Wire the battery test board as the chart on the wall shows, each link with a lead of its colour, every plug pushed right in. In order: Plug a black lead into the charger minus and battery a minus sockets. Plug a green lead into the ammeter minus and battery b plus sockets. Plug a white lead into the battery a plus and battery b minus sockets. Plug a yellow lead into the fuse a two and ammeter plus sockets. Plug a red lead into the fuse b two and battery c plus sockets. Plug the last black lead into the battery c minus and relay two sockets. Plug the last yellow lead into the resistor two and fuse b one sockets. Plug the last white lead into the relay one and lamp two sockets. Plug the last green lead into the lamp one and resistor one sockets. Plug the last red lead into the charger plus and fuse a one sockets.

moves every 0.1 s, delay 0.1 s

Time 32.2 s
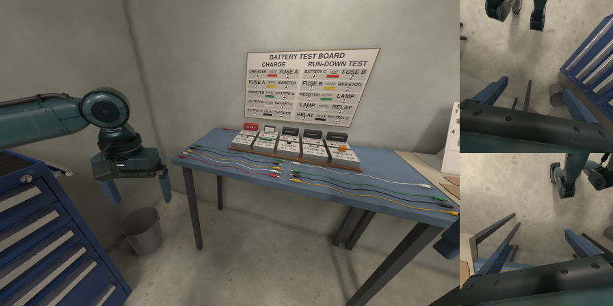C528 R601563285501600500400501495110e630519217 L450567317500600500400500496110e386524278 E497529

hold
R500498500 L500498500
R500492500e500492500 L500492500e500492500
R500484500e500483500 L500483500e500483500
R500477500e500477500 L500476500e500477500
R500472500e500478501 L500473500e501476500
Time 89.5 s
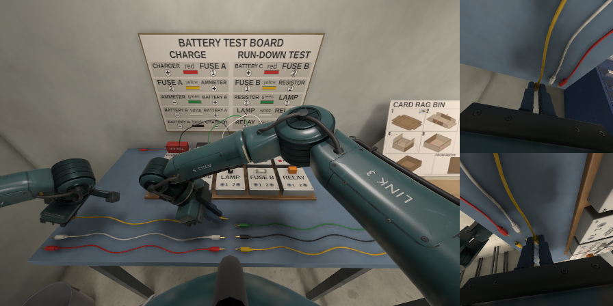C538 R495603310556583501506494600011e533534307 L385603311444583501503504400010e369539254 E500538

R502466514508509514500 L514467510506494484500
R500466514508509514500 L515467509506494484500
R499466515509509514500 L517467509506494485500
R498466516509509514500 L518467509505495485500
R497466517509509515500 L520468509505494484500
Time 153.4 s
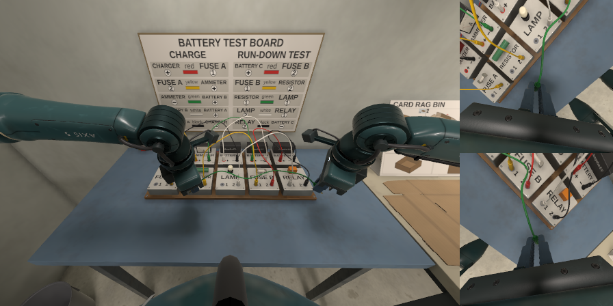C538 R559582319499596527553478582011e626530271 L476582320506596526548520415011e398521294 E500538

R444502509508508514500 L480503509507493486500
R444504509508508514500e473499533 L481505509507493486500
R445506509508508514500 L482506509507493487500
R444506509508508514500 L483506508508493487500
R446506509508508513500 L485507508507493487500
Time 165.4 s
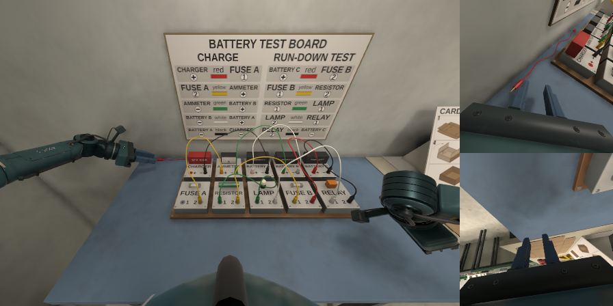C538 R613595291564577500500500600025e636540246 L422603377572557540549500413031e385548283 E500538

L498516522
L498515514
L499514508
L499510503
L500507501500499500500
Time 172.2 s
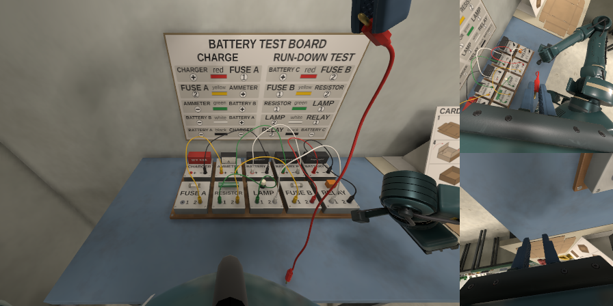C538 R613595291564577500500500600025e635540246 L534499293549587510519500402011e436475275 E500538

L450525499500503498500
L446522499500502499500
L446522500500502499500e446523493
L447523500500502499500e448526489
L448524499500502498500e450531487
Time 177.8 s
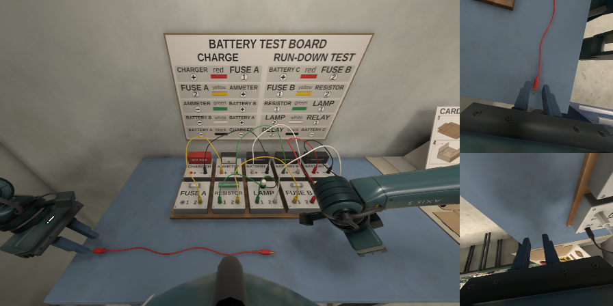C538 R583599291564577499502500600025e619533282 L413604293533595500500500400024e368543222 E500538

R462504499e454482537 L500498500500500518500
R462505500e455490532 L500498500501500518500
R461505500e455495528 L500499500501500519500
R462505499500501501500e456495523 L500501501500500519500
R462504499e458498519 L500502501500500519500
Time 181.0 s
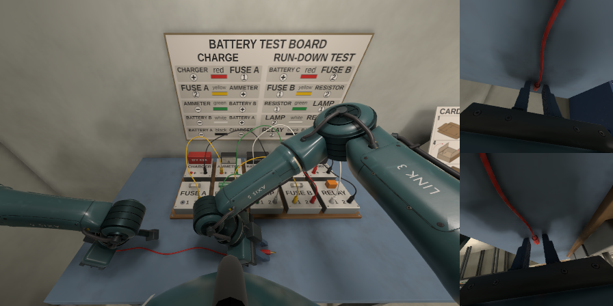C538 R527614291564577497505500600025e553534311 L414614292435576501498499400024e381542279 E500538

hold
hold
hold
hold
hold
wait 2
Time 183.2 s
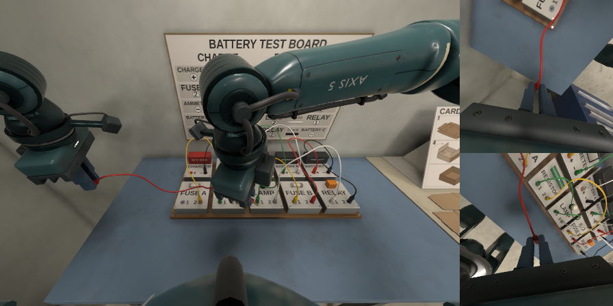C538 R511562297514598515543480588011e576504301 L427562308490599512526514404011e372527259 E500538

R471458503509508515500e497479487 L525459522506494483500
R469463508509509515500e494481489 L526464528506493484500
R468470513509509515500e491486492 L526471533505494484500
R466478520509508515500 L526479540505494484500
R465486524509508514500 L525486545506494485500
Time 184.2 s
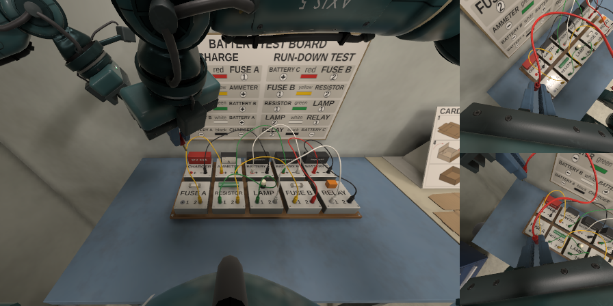C538 R477540314475585547575486565011e565493296 L453540345539586534552509415011e382520276 E500538

R478535511509507514500 L519536515506494485500
R481545508508508514500 L516546509506494485500
R484550505508507513500 L515552505505495486500
R488552504507506510500 L512553503504496488500
R491554504505505508500 L510555502503497491500
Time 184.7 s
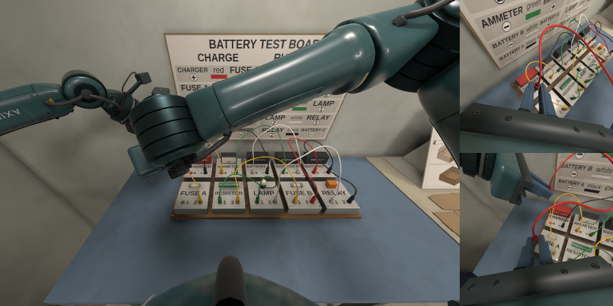C538 R467561319464569562585496553011e557500301 L462562353555570546562502422011e379530275 E500538

R495553505503503505500e481530512 L506553503502498495500
R498552505502501503500e485530511 L503553503501500498500e501515503
R499547504e487529509 L501548503500500499500
R500539503e490525507 L500539503
R500526502 L499526501
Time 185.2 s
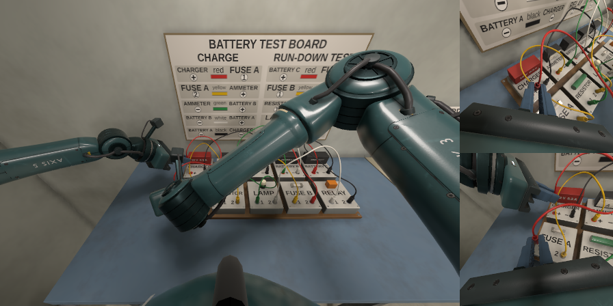C538 R464588321462564566587500550011e547516307 L465588355559565549564499423011e378540275 E500538

R500515501 L500514500
L500507500
hold
R500500500
hold
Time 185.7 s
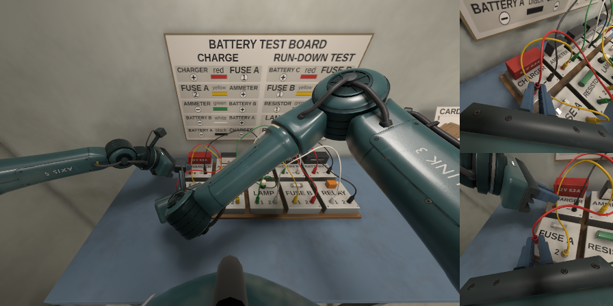C538 R465594322462564566587500550011e545521308 L465594355559565549564500423011e379543276 E500538

hold
hold
hold
hold
hold
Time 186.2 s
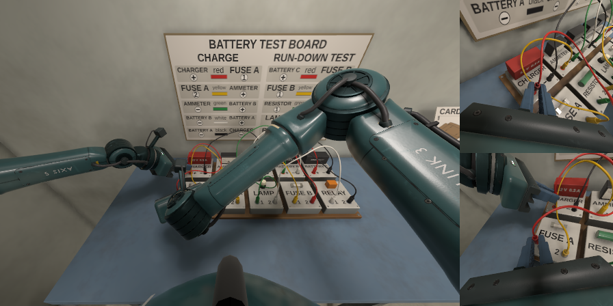C538 R464594322462564566587500550011e545521308 L465594355559565549564500423011e379543276 E500538

hold
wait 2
L494500499499500501500
L490501499498500502500
L491502499
L496504499
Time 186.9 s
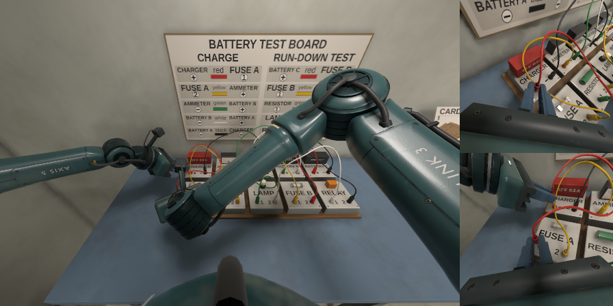C538 R464594322462564566587500550011e545521308 L462594355558566548564499423011e379543275 E500538

L501504500
L504502501
L507501502
L508500501
L506500501
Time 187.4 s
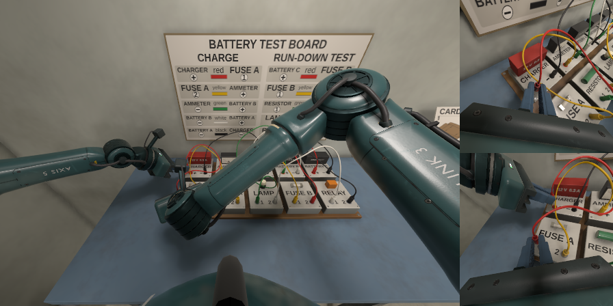C538 R465594322462564566587500550011e545521308 L463596355557567548564499423011e379543276 E500538

hold
hold
hold
R501502500
R502504500501500500500
R503504500
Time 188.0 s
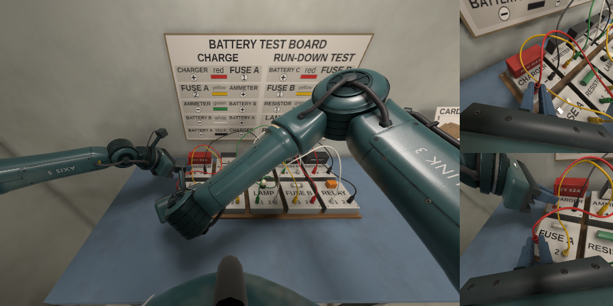C538 R465594322462564566587500550011e545521308 L464596355557567548564499423011e380544277 E500538

R502504499501500501500 L500500499
R501505499 L500501499
R500508500 L501503500
R500510500 L500507500
R500513500 L500511500
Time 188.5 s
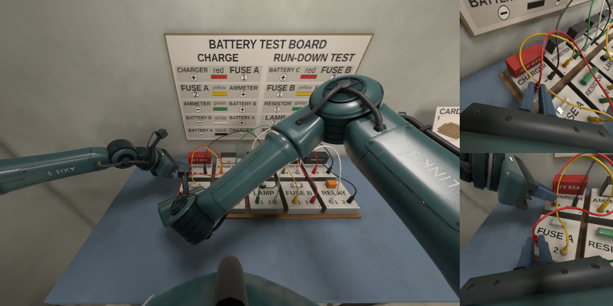C538 R465597322461563567587500550011e545524309 L464596355557567548564499423011e380544277 E500538

R500513500e495507500 L500514499
R500514500 L500517499
R500513500 L500517499
R500516500 L500520500
R500515500
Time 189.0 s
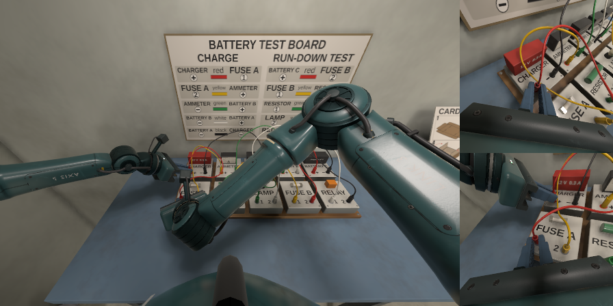C538 R465601322461561569587500549011e543527310 L464600356558565549564500424011e380546278 E500538

R500511500 L500515499
R500507500 L500509499e503495505
R500502500 L500503499e502493504
R500501500 L500501499e502496503
Le501501501
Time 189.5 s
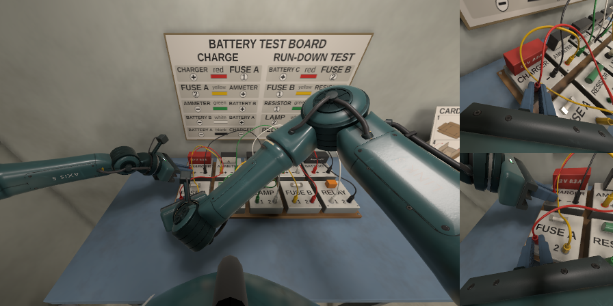C538 R465601322461562568587500550011e544527309 L464600355558565549564500423011e380544278 E500538

hold
hold
R501501499500500499514 L500501499499500501514
hold
R500500500
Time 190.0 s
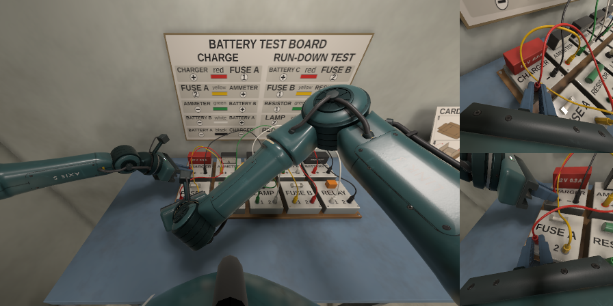C538 R465602322462563568587500550015e544527309 L464601355557567548564499423016e380545278 E500538

L500499501
hold
hold
R500499500 L500499500
R501498499 L499498499
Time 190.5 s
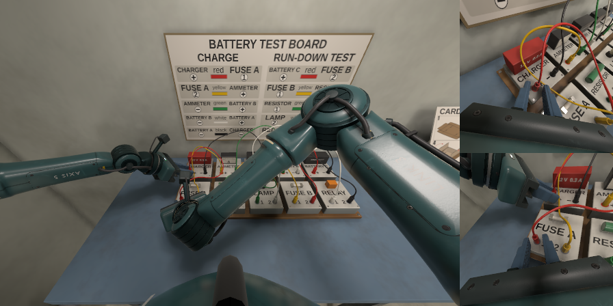C538 R465602322462563568587499550025e544527309 L464601355557567547564500423025e380545278 E500538

R502497497 L497496498
R503493494 L495493496
R504490492499500500500 L493490494
R506487490498499498500 L491487493499501502500
R506485490497497496500e505481496 L491485493498502505500
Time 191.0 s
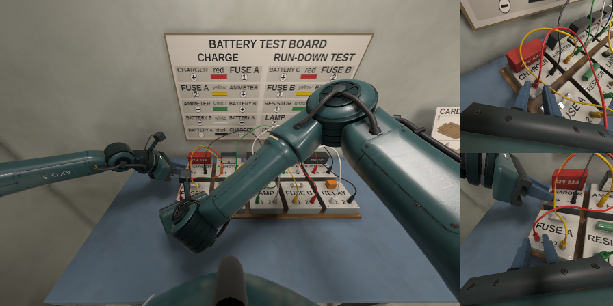C538 R467598319462564567587500550025e545525309 L462597353557567547564500423025e379544275 E500538

R506484490496495492500 L491484493497503508500
R506484491494494489500 L491484493496504511500
R505483491493493488500 L491484494495505513500
R505483491492493487500 L493485494495506514500
R506482492492492487500 L492484494495505514500
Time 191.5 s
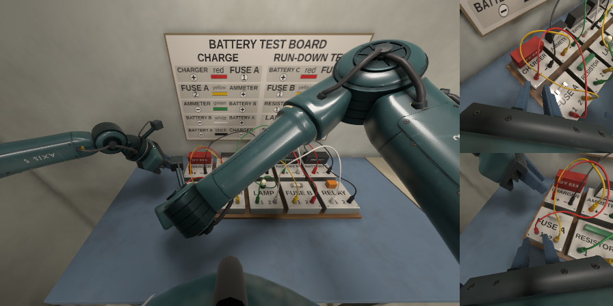C538 R470589314468576557580490559025e548513306 L457589349547580539558506419025e378539274 E500538

R506483492492492487500 L491485494495505514500
R505485492492493488500 L492486495495505512500
R504487493494494489500e500487493 L493488496496504511500
R503490495495496492500 L495491497497503508500e506488506
R502493496497497495500 L497494498498502505500
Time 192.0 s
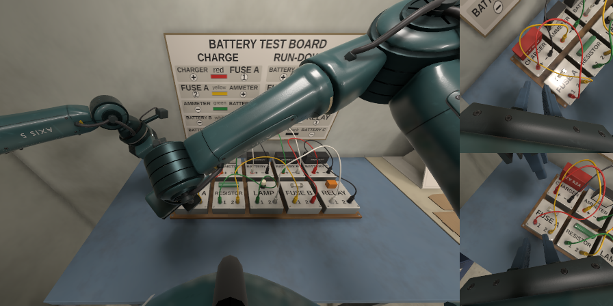C538 R473581310479588543569482570025e551504302 L453581346530591529549511414025e381532278 E500538

hold
hold
hold
hold
hold
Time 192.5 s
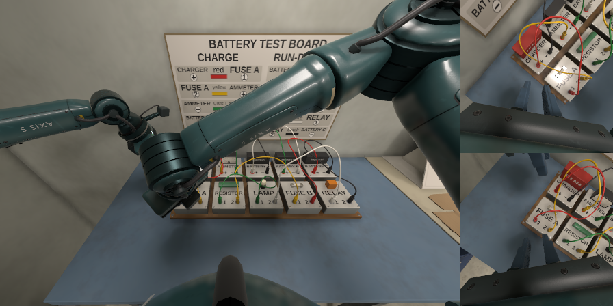C538 R473580309481589541567481571025e551503302 L453580346528592527548511413025e382530279 E500538

hold
hold
hold
hold
hold
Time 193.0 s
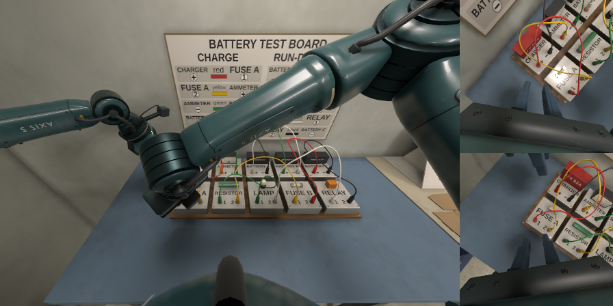C538 R473580309481589541568481571025e551503302 L453580346528592527548511413025e382530279 E500538

done
